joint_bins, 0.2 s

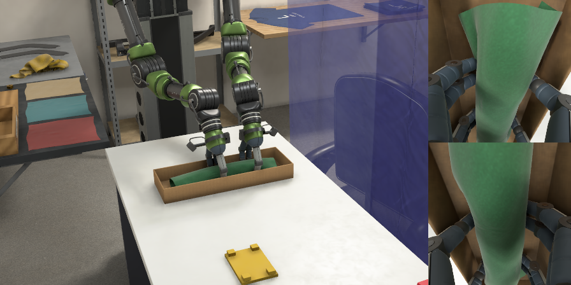R joints -10 25 70 -10 -55 -159, 684 -121 809, 1 7 -100, -99 12 0, 55, tips 0 -37 145, 12 36 147, -12 36 147. L joints -22 35 54 -9 -49 -160, 697 -18 812, 0 -7 -100, 99 -12 1, 55, tips 0 37 145, 12 -36 146, -12 -36 146. Torso joints 626. Base. Camera 2054 -730 1604, -83 36 -42, 42 91 -5

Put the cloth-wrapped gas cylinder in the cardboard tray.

128 128 131 128 126 128 135 128 126 128 128 130 128 128 130 128 128 127 131 128 125 127 136 128 130 128 128 126 128 128 126 128 128 128 128 128
